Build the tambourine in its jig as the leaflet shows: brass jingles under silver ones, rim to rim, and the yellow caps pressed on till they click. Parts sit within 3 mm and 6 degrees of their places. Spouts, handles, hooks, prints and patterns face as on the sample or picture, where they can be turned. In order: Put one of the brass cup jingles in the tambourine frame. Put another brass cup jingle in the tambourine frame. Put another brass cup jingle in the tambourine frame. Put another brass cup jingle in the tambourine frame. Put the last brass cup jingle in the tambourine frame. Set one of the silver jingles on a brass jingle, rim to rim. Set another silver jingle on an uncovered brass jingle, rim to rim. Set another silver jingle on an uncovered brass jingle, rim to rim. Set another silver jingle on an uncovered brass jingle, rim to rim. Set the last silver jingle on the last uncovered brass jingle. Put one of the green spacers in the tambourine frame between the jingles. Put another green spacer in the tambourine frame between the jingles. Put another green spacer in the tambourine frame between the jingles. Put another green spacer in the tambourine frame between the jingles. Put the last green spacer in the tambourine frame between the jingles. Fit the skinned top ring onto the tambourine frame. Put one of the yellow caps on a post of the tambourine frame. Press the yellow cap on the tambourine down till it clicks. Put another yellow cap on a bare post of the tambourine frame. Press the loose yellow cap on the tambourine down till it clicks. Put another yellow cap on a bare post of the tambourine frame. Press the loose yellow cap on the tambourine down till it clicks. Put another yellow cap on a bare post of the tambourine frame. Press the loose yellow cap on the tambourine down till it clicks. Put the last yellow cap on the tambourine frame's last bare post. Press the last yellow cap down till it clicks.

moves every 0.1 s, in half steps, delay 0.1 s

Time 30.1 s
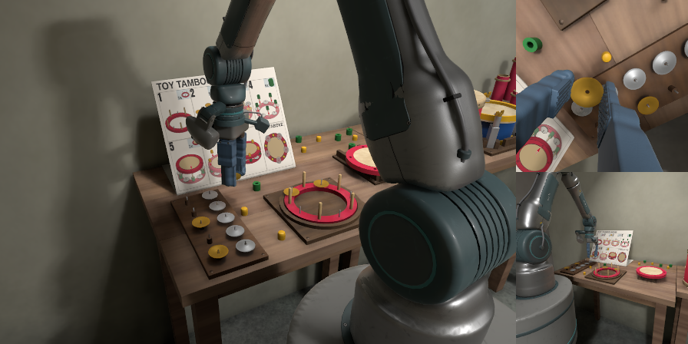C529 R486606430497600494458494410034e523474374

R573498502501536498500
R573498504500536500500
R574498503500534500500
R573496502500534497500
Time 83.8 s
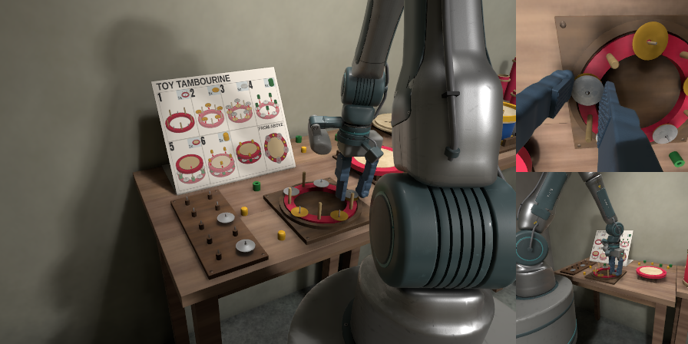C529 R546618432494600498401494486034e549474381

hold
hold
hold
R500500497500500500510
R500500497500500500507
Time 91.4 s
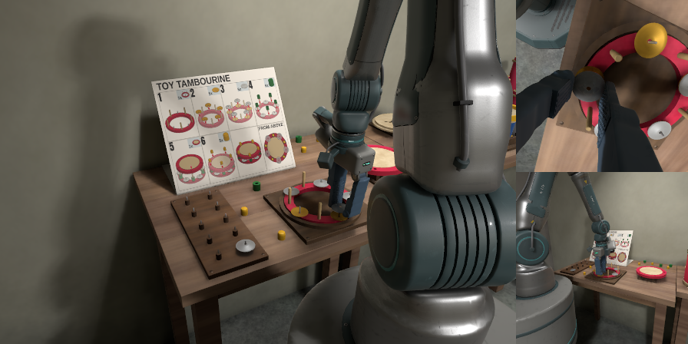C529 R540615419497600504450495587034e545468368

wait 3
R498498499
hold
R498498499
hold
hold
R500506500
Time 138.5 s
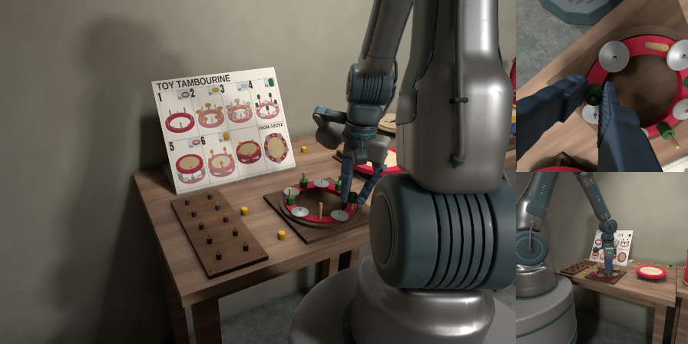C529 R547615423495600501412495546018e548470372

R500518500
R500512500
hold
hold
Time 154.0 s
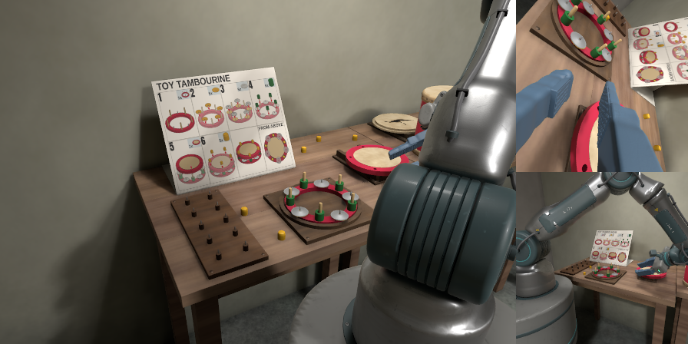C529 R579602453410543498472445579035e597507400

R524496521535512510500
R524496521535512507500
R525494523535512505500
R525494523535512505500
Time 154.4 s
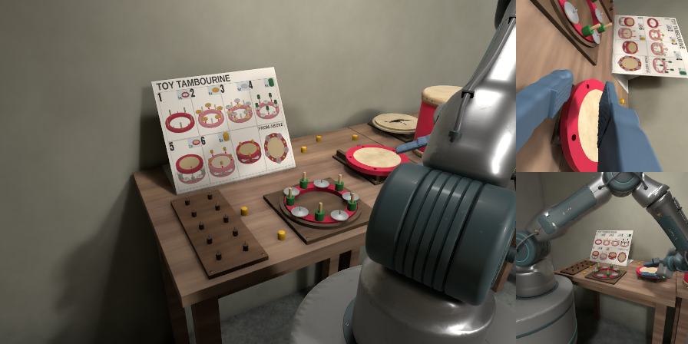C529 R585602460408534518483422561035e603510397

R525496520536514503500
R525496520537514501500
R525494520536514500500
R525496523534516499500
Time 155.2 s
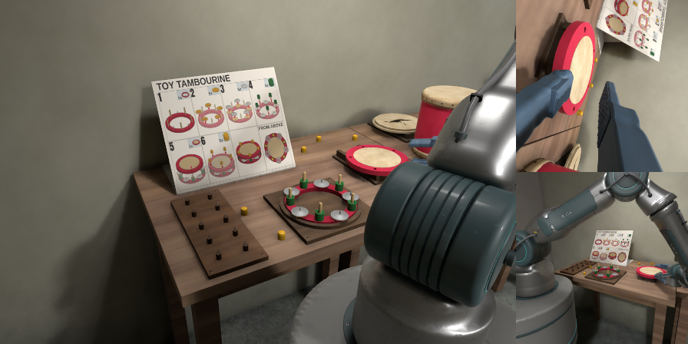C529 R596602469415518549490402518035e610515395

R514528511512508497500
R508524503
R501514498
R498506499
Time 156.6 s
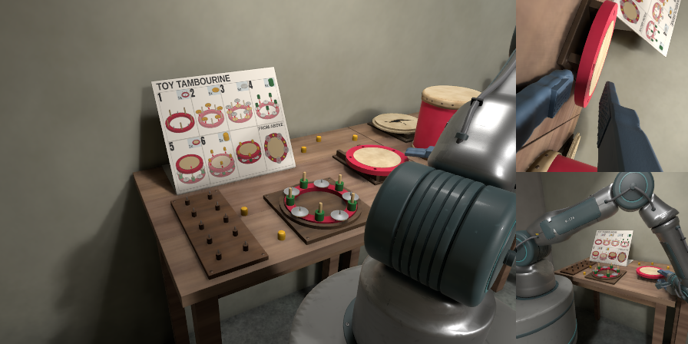C529 R596610474418514556489401508035e611522399

R493496502
hold
hold
R500498497500500500471
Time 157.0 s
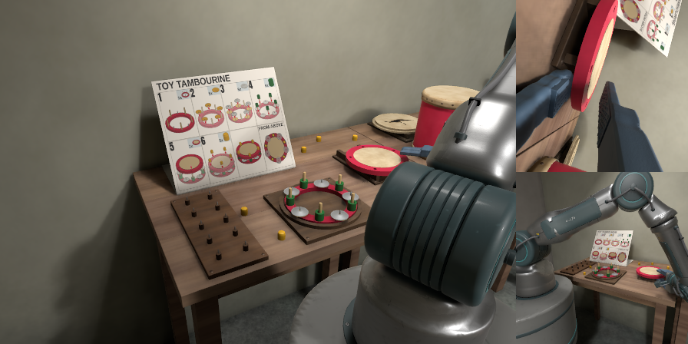C529 R594610476418514556489401508035e610522400

hold
hold
hold
hold
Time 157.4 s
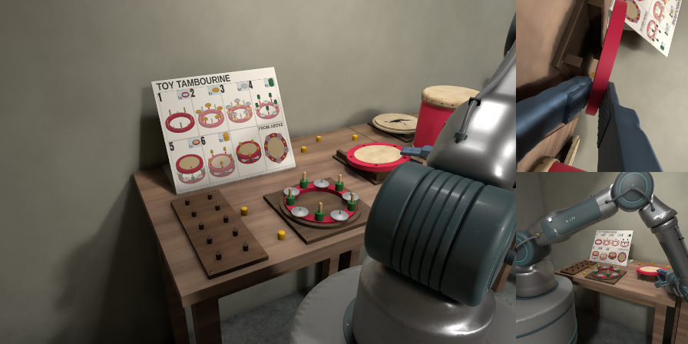C529 R594610476418513556490401508013e610522400

hold
R498498499
R498494499503500500500
R498488499503500502500
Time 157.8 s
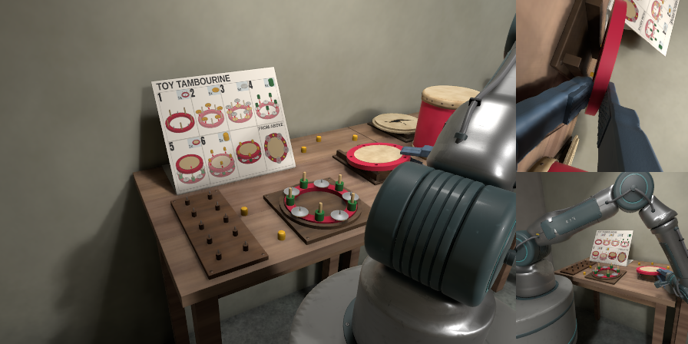C529 R594610476418512556490401508012e610523400

R500480497505500507500
R497472495505500507500
R484468482503498505500
R466464465503496502500
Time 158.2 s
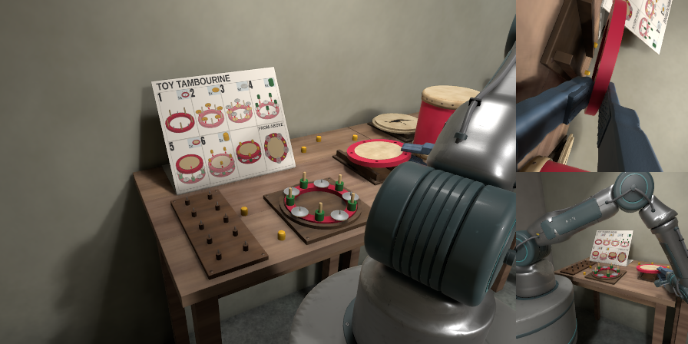C529 R593606475418508556494400505012e610521399

R447468445502494501500
R432474428502492501500
R423484421502490501500
R419492418502488501500
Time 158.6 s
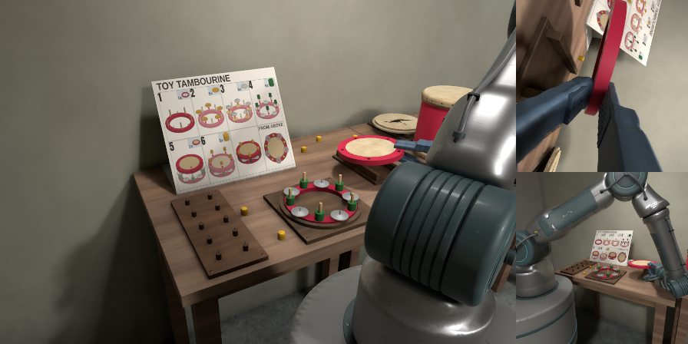C529 R583600465416506554494400503012e607512396

R421496417502488501500
R421496417502490501500
R421498417502490501500
R423500421503490500500
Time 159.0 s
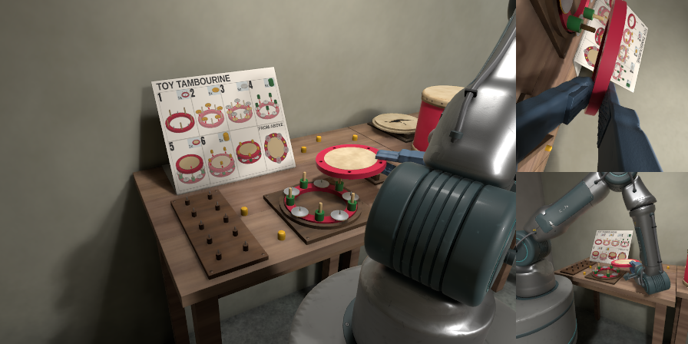C529 R564599445412506548495400502012e602504393

R435500431502490501500
R448500443502492501500
R464502461
R477502477
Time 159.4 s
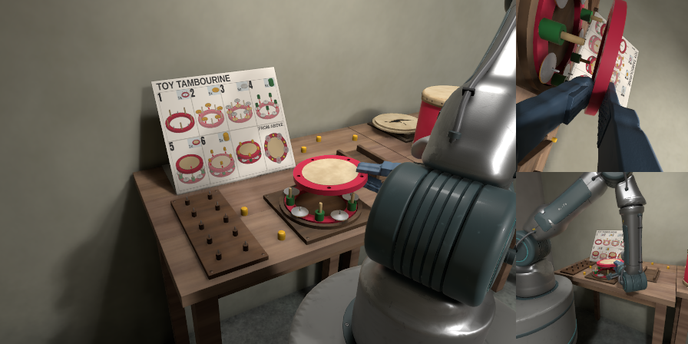C529 R551600432410505544495400500012e600503393

R489500488
hold
hold
hold
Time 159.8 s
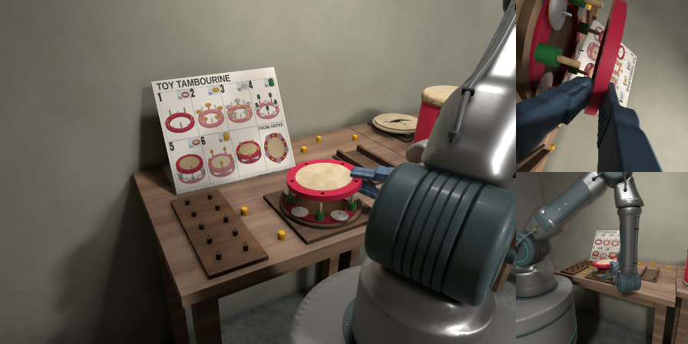C529 R549600430410505543495400500012e600503393

R497504500
R494510501497500500500
R494510501
R498508499
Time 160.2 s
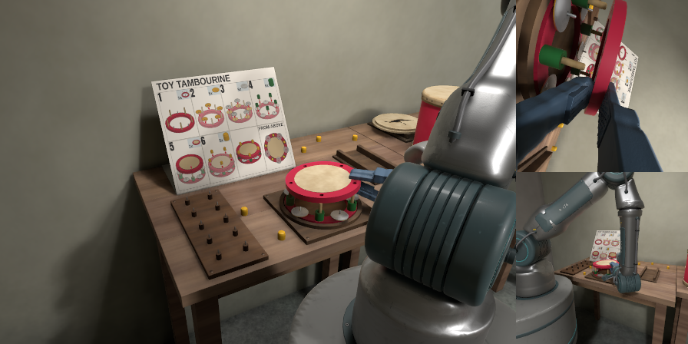C529 R548602430410505543495400502012e600504395

R500510497
R500512497
R498512499
R498510499
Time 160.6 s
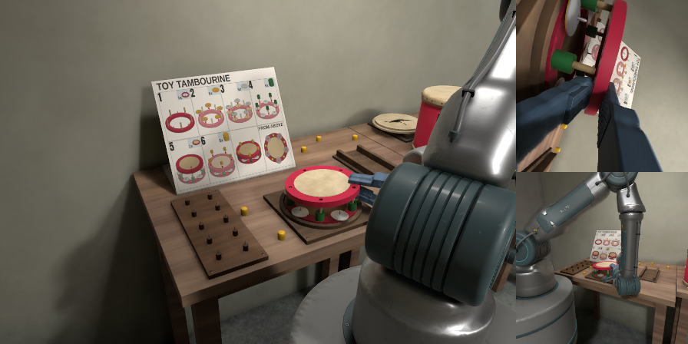C529 R548605430410505543495400502012e602507396

R498508499
R500504497
hold
hold
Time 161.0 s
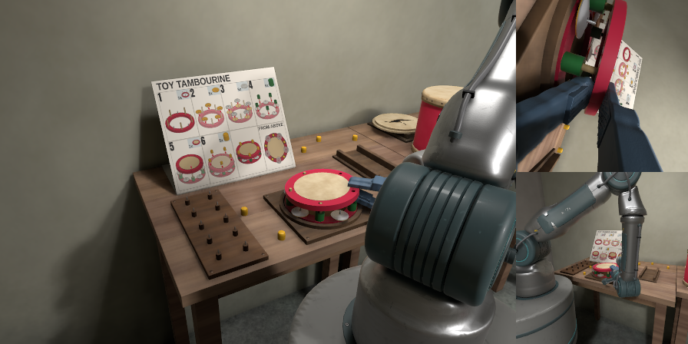C529 R549607430410505543495400502012e602508397

hold
R498498499500500500510
R498498499500500500503
hold
R504498495
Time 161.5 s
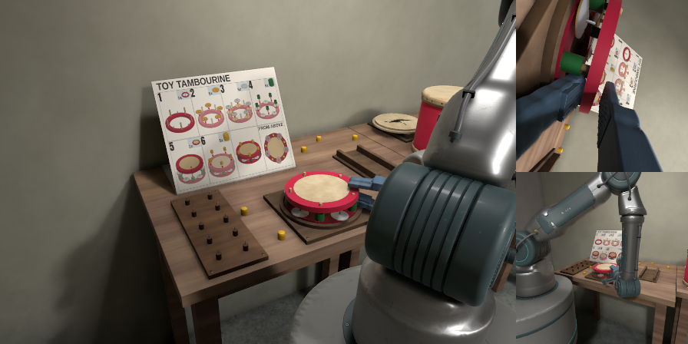C529 R549607430410505543495400502021e602508397

R511498493
R516498490
R517496488
R519490489
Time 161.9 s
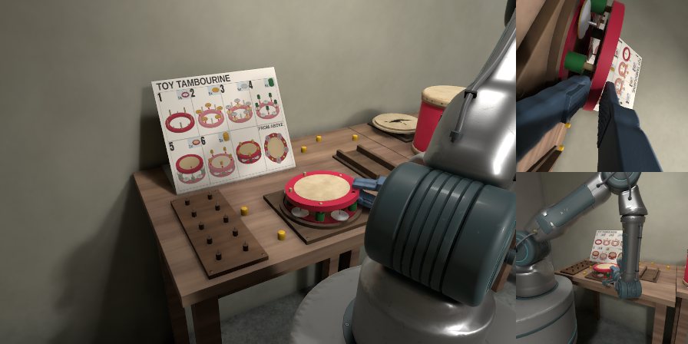C529 R552607429410505543495400502016e605508395

R516480492
R505464507498500493500
R492450527494502485503
R484444543490502477500
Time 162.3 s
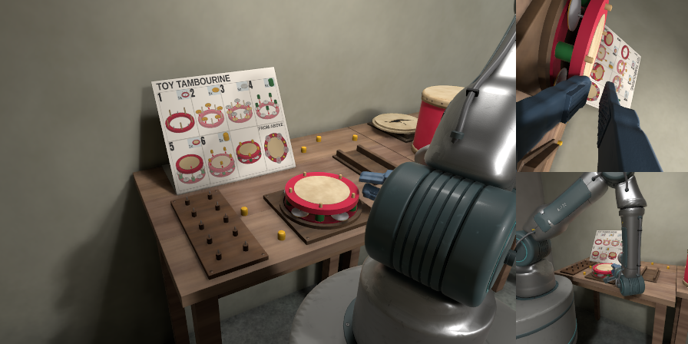C529 R553600431411511543490401504015e600499390

R481450553485504470500
R479462565485504468500
R476476573483506466500
R478488577483506466500
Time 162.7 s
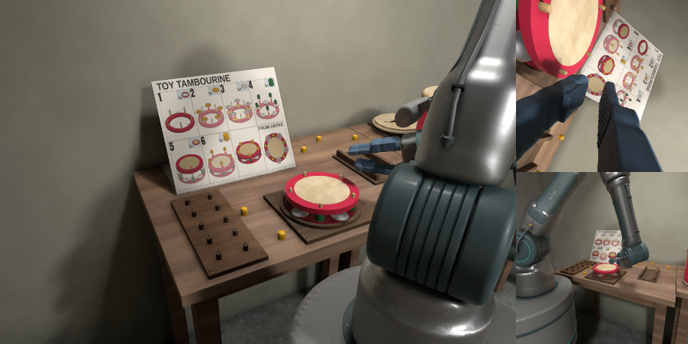C529 R549592445417537542467407516018e580482383

R476496578483506466500
R476502578482506468500
R476504578482506468500
R478504579483506466500
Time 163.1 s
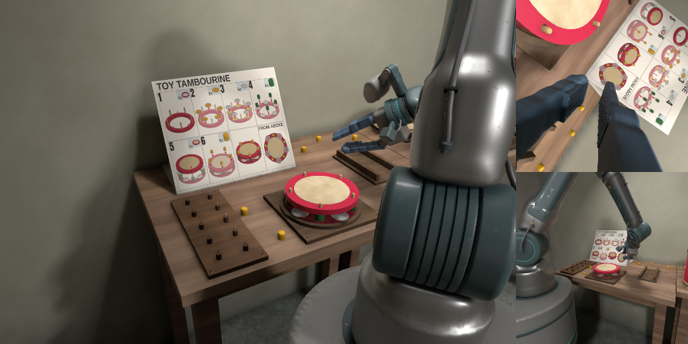C529 R544592463431561538446421530018e567478383

R478504577483506466500
R478506577483506466500
R478512577482504468500
R479522575482504468500
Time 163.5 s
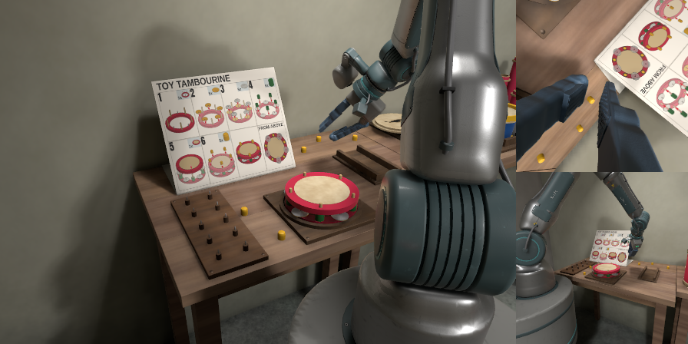C529 R539594478447579531432439540018e560479387

R480532571482506468500
R482540565482506468500
R484550559481506469500
R484556556481506469500
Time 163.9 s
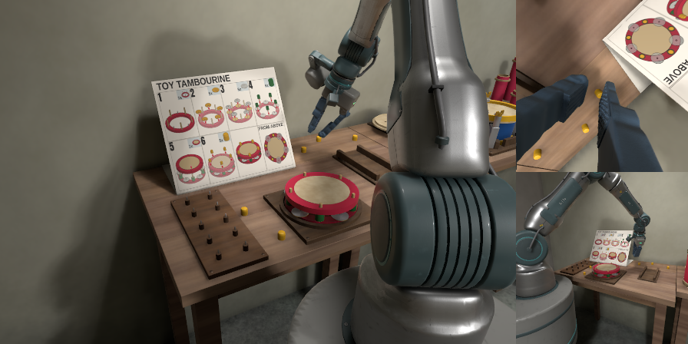C529 R535604495471594517420467551018e550491403

R485556554481506469500
R486550550486504473500
R487544546491502483500
R490532533496502492500
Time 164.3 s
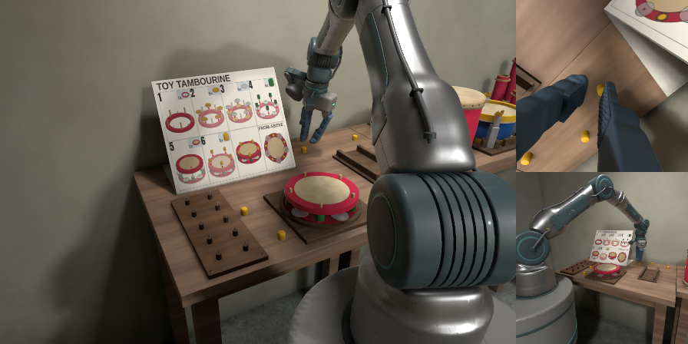C529 R532616507490599505418489555018e542509417

R492520519
R497506508
hold
R500498497
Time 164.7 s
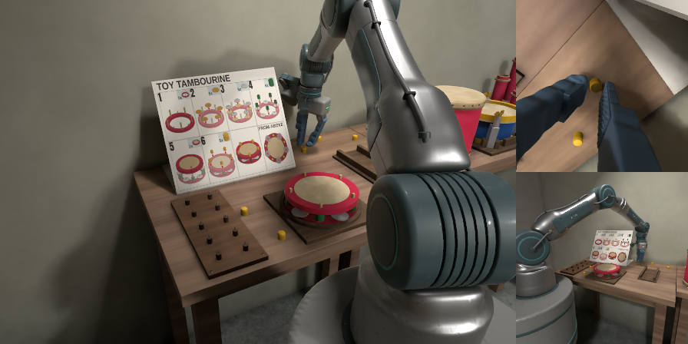C529 R531619510491599505418490556018e542513419

hold
hold
R498506499
R494514501
R494520501
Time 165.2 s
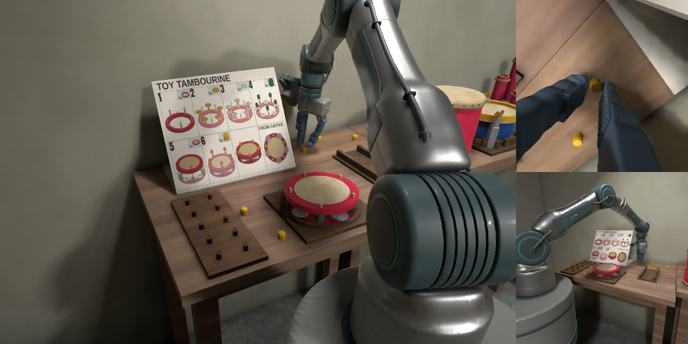C529 R531620510491599505418489556018e541514420

R498520499
R500516497
R500510497
R500502497
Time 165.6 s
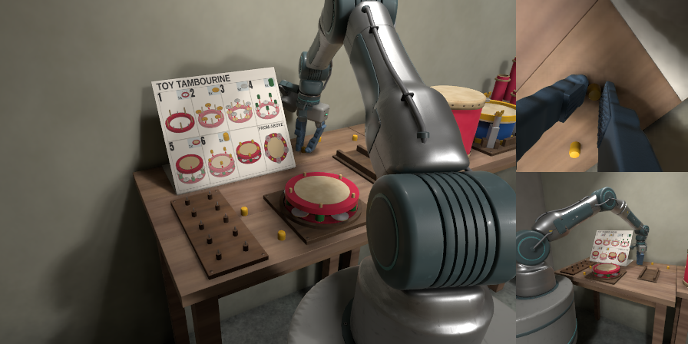C529 R530624510491599505418489556018e541516421

hold
R500498497500500500496
hold
hold
hold
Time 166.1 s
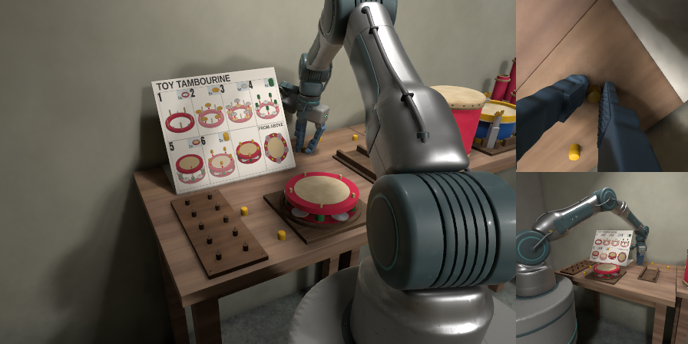C529 R530625510491599505418489556015e541516421

R500498497500500500497
hold
hold
R501494498500500500493
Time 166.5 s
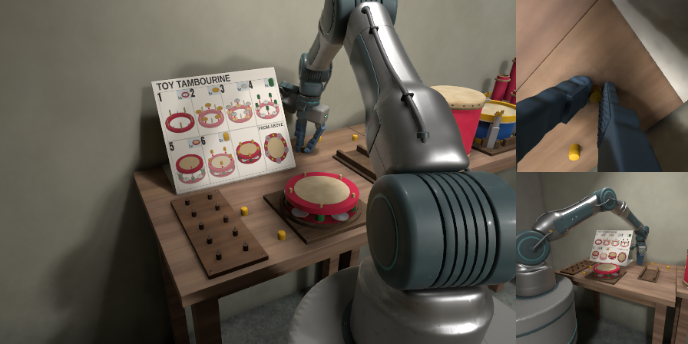C529 R530625510491599505418489556014e541516421

R501488498500500500493
R500476497
R500468497500500500510
R498476499
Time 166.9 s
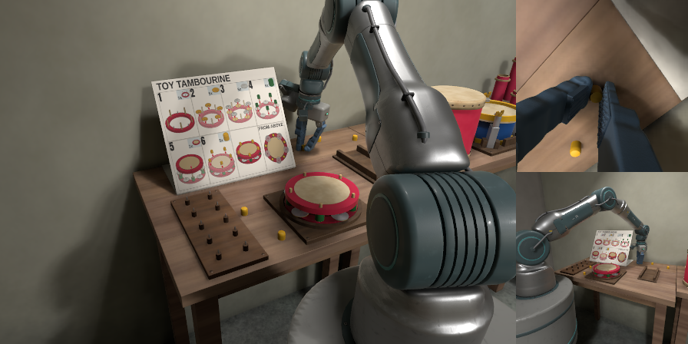C529 R530622510491599505418489556013e541514420

hold
R500496497500500500490
R500496497
hold
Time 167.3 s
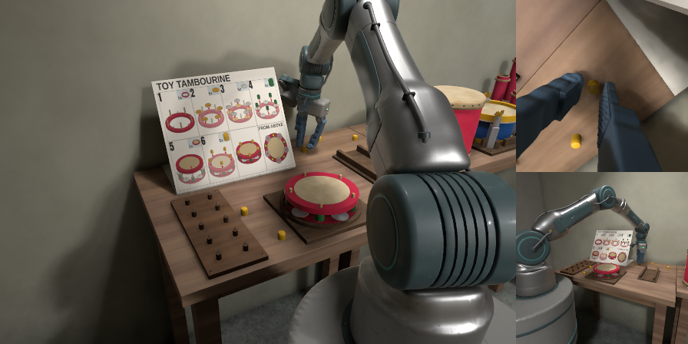C529 R530620510491599505418489556019e541514420

hold
hold
R500496497500502500500
hold
hold
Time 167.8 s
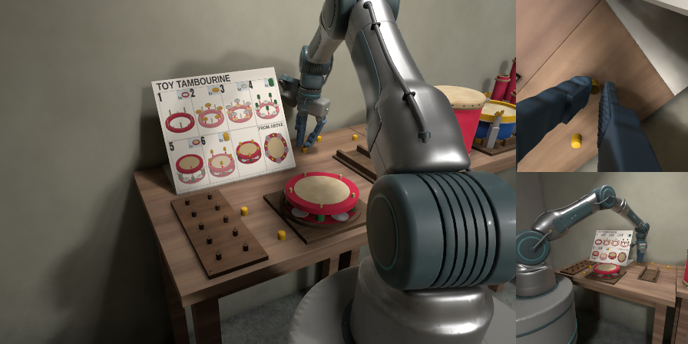C529 R530619510491599505418489557014e541514420

R503486500501500498505
R510474503
R535470517507500498500
R564478533511502496500
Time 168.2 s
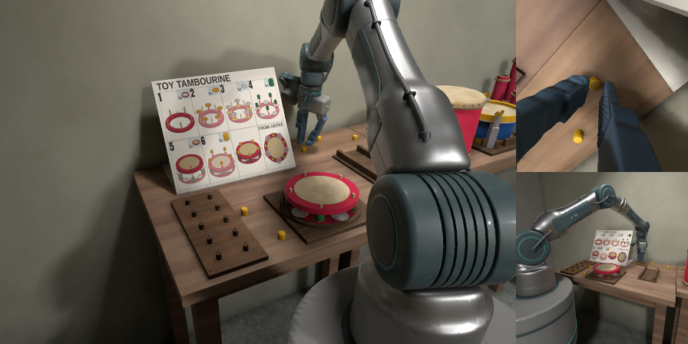C529 R532616511491599506418489556019e543512419

R583486543513502493500
R591494546513502493500
R595498547515502491500
R595496547515502491500
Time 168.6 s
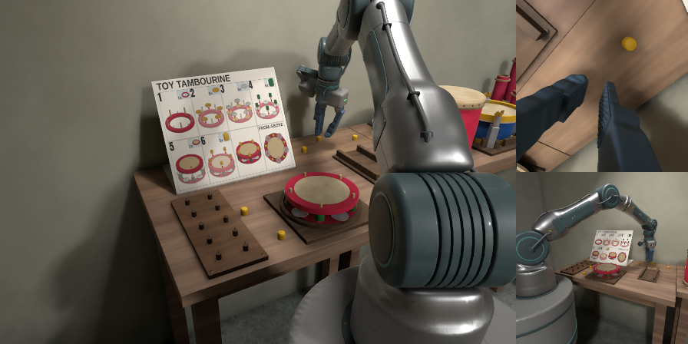C529 R551614521496599516418488556019e551516421

R591496546515500491500
R586496546515500491500
R573502537511502493500
R557508528509502495500
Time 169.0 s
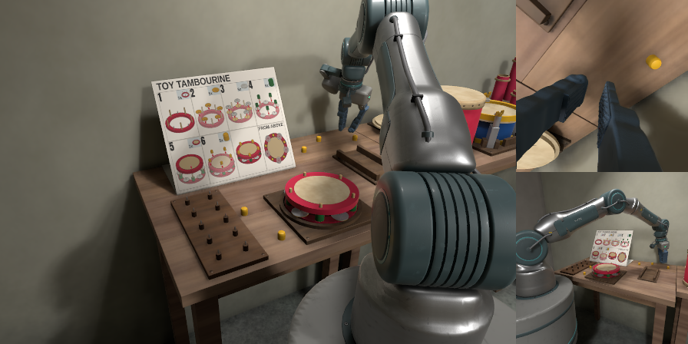C529 R570614531502597525418487556019e559524424

R533512516
R513512506
R503506500
hold
